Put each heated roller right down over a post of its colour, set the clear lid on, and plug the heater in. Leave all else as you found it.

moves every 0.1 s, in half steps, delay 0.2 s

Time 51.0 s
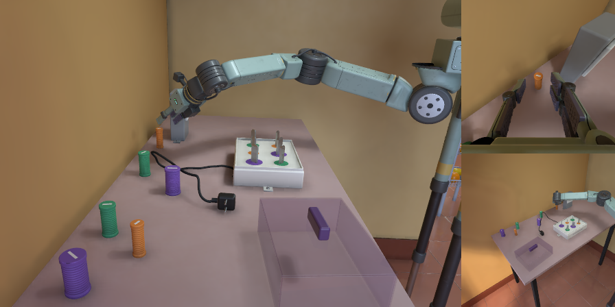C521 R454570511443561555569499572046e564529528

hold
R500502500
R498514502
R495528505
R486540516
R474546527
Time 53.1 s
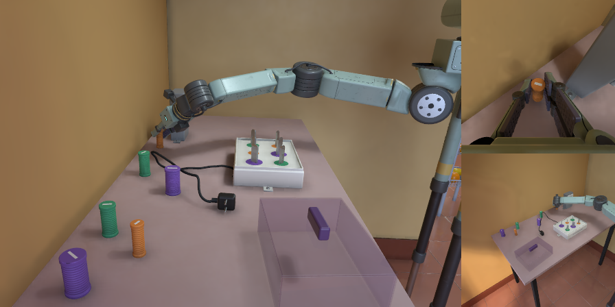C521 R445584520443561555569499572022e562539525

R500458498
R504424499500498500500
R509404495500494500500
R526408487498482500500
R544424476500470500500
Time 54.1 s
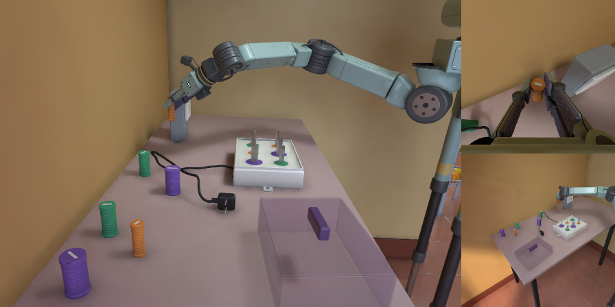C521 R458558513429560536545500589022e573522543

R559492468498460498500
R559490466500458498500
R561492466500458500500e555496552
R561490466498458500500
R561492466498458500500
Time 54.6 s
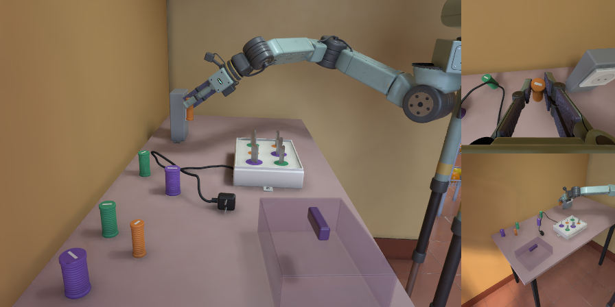C521 R474555504421560509510499599022e587520559

R561490466500458498500
R561490466500458498500
R561490466498458500500
R561490466498458500500
R561490466500460500500
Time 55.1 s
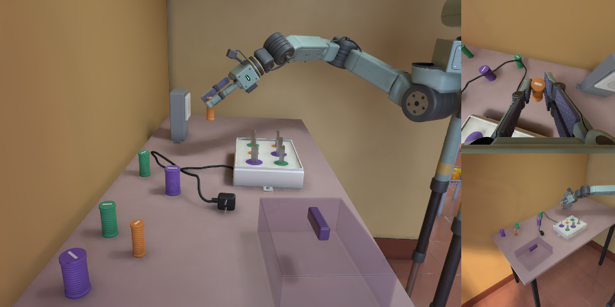C521 R490552495423560480474499596022e600521570

R563490464500458500500
R563490466500458500500
R561490468498460498500
R561492468498460498500
R559496468500460500500
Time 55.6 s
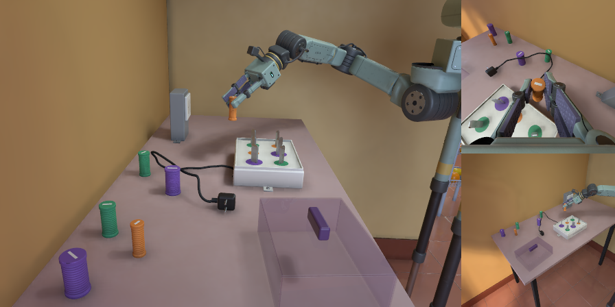C521 R506549487435560454441498581022e609527577

R552510471500464500500
R541526477498472500500
R522534489498484498500
R509532495
R500520500
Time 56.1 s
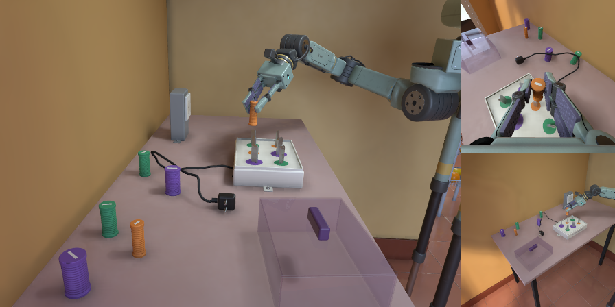C521 R519552480451560437420499561022e611538580

hold
hold
hold
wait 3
R502510500
R504518499500498500500
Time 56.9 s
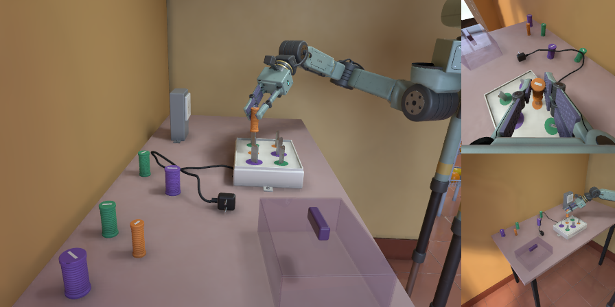C521 R520555480452560436420500560022e611541581

R504522501
R502522500
R502530500
R500536500
R500546500
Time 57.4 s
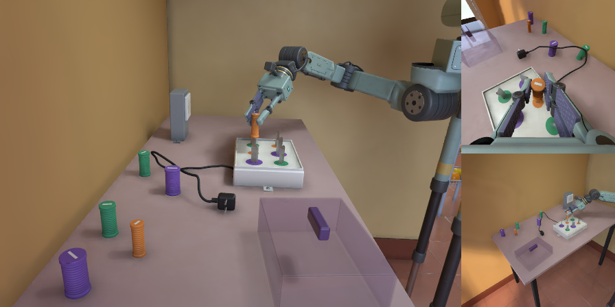C521 R520560480453560436419500559022e612544581

R500548500
R500538500
R502528500
hold
R500504498
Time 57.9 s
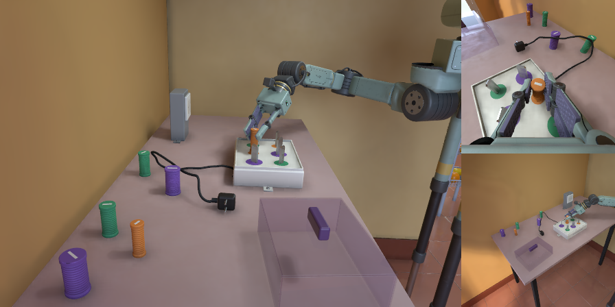C521 R520570480453560436419500559022e613549582

hold
hold
R500502500500500500510
hold
hold
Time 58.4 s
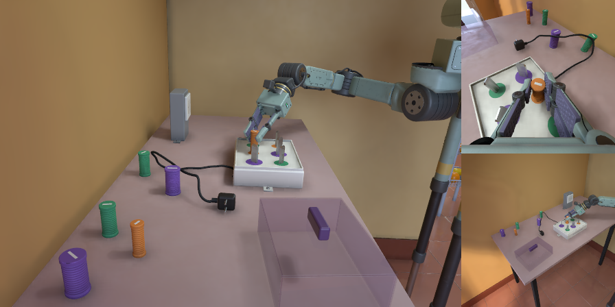C521 R520571480453561436419499559022e613550582

hold
hold
hold
R502484502
R503466505
R507442509
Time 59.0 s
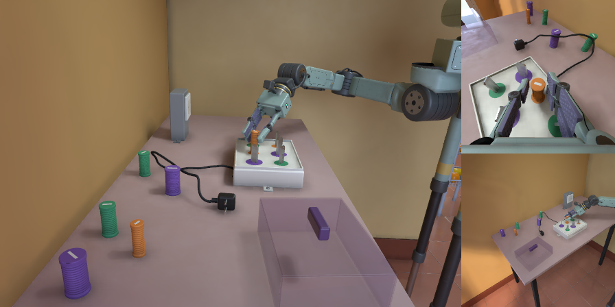C521 R520571480453561436419499559033e613550582

R509422511
R509420511
R505430507
R502448502
R500466500
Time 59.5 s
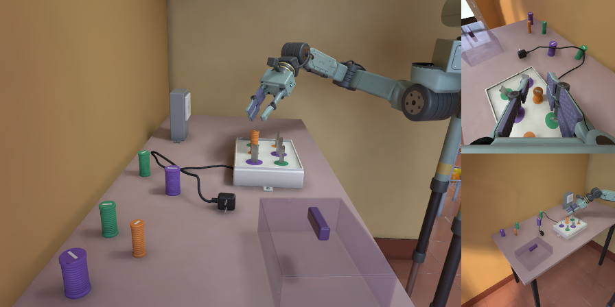C521 R522555482453561436419499559033e614543582

R498484500
hold
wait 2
B500501500
B500505500
B499510500
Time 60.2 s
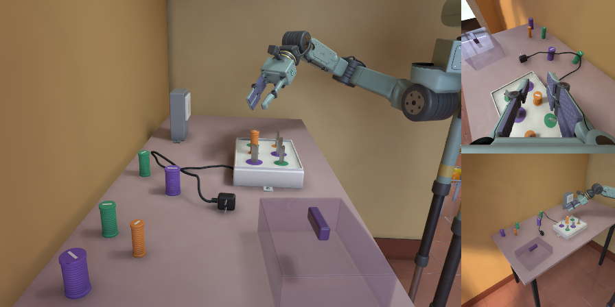C521 R522548483453561436419499559033e613539581

B499516500
B499521500
B499526500
B499530500
B498534500
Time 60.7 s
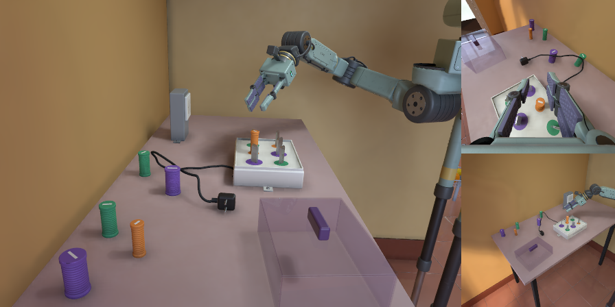C521 R521548478453561436419499559033e612539575

B498537500
B498540500
B498542500
B498544500
B498545500
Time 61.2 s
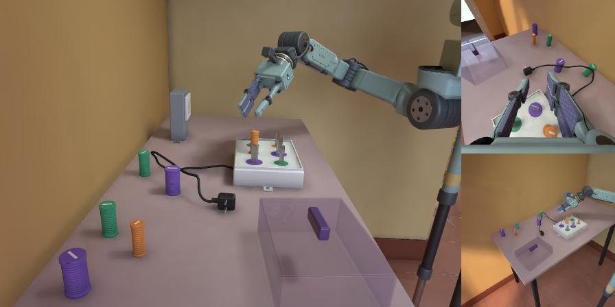C521 R516548459453561436419499559033e607539558

B498543500
B497543500
B497542500
B498540500
B498537500
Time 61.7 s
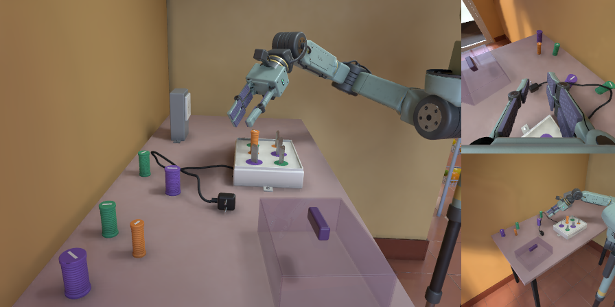C521 R510548439453561436419499559033e601539536

B498534500
B499529500
B499525500
B499521500
B499516500
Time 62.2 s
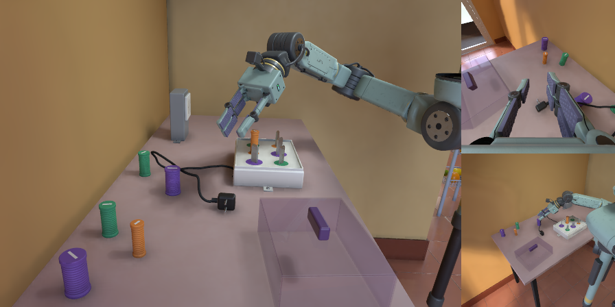C521 R505548420453561436419499559033e595539518

B500510500
B500505500
hold
hold
hold
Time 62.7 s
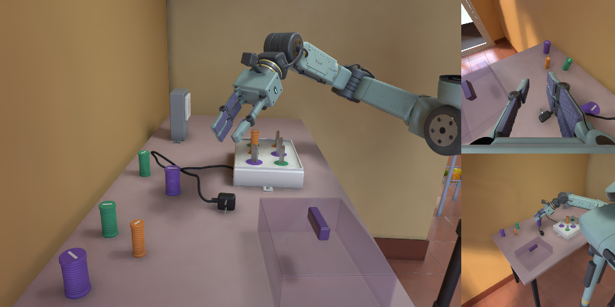C521 R502548412453561436419499559033e593539511

hold
hold
R490504486500504500527
R478512473500508500500
R460522450500514500500
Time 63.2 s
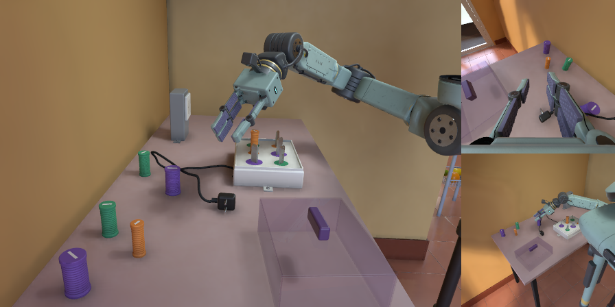C521 R502548412452561436420499559033e593539511

R447526434500520500500
R438530421500522500500
R437532419500524500500
R434532420500524500500
R435532418500524500500
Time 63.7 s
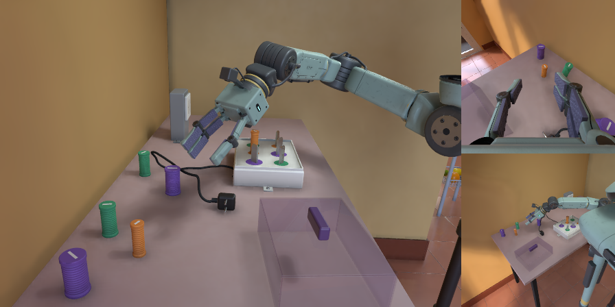C521 R490555396444561444429500570060e581530503

R436530421500524500500
R435532418500526500500
R434534420500524502500
R432536420500522502500
R438536437500518500500
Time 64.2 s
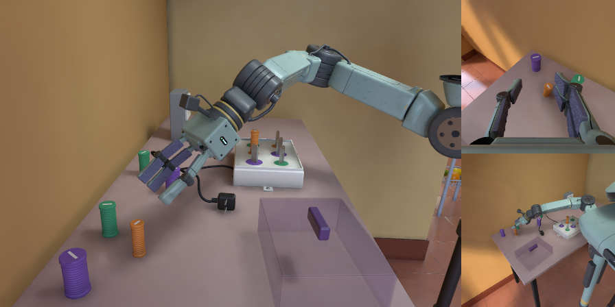C521 R474562377435562456444500583060e560524482

R446536450500512500500
R459530472
R474522484500502502500
R487512494
hold
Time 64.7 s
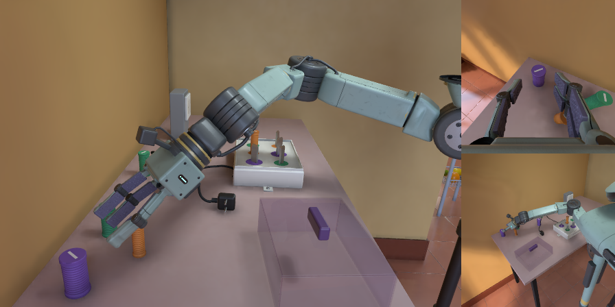C521 R460572362430562464455500589060e547529463

hold
hold
R490508497
R481516491
R468528483
R462534481
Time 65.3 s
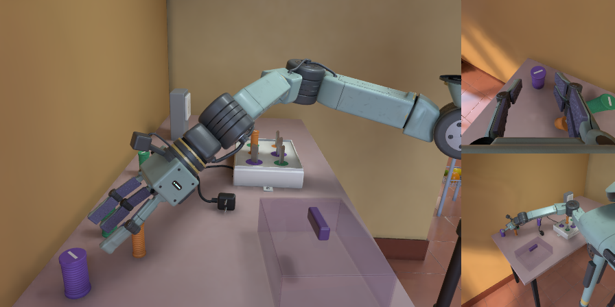C521 R457574361429561464455500589060e546531461

R460536480
R464532481
R472526486
R483514492500502500472
R492506497
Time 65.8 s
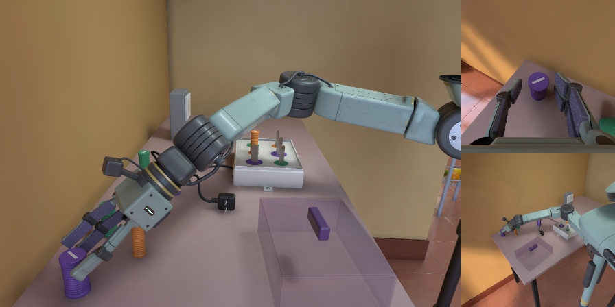C521 R448582356430561464455500589060e542537453

R496502497
hold
hold
hold
hold
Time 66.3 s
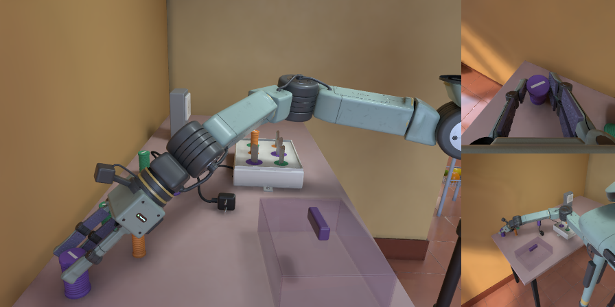C521 R445584355429562465456500590037e541539450

hold
R500500500500500500494
hold
hold
R500482500
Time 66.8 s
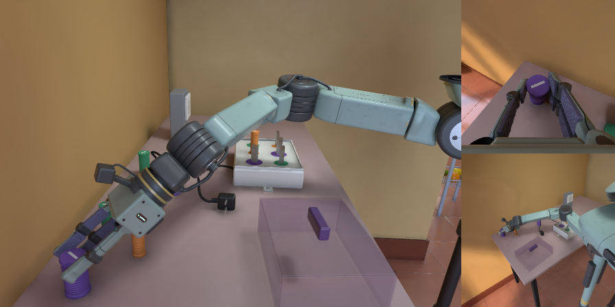C521 R446584355429562465456500590036e541539450

R500460500
R502430502
R505410507
R520406529e520442529
R537420552500502500500
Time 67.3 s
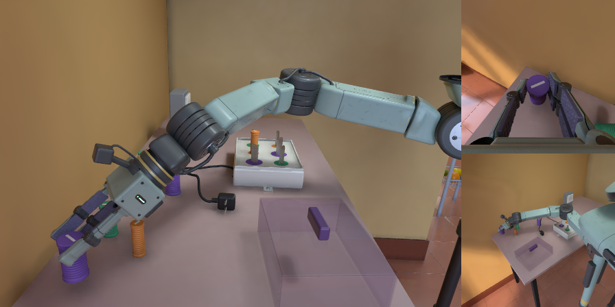C521 R446574355429561465456500590036e541535450

R550444578500506500500
R559466587500506500500
R560484591500506500500
R562488591500506498500
R562490593500506498500
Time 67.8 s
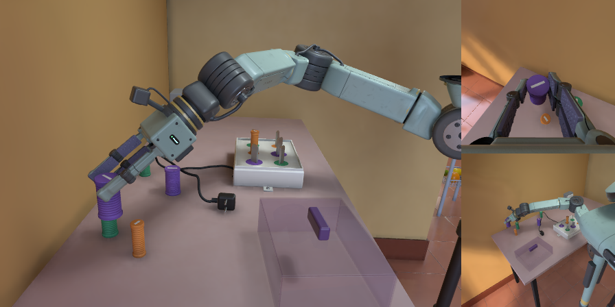C521 R457558372428561467459500591036e550523465

R564490596500506498500
R564492596500506500500e576484579
R564492594500506500500
R562490591500506498500
R562490593500506498500
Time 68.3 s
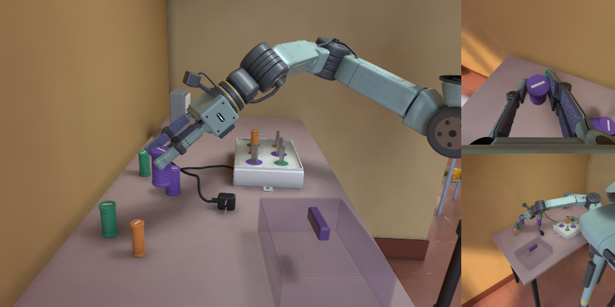C521 R474555396426561471464500593036e566519487

R562490593500506498500
R564490594500506500500
R564490594500508500500e606504553
R564490596500508500500e611506546
R562490593500506498500
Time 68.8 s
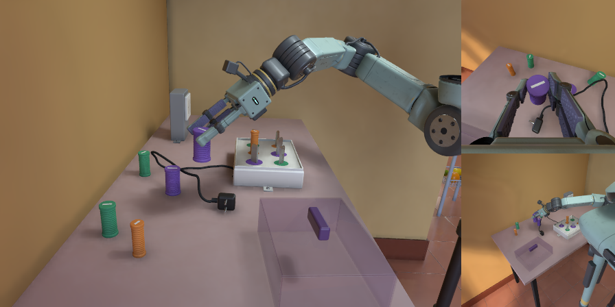C521 R490552420425561476469500595036e590519504

R564490594500506498500
R562490591500506500500
R562490593500506500500
R564490596498506500500
R562494591498506498500
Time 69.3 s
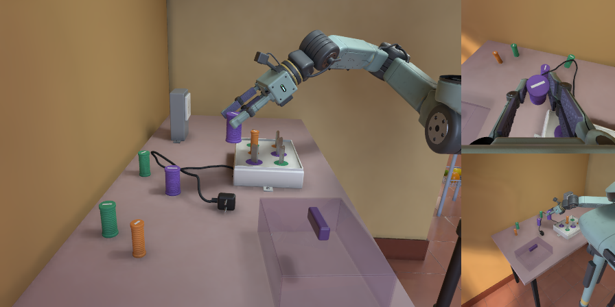C521 R507549444423561480474499597036e619523514

R552510576500506500500
R537528556500504500500
R518536531
R507530511
R500518500
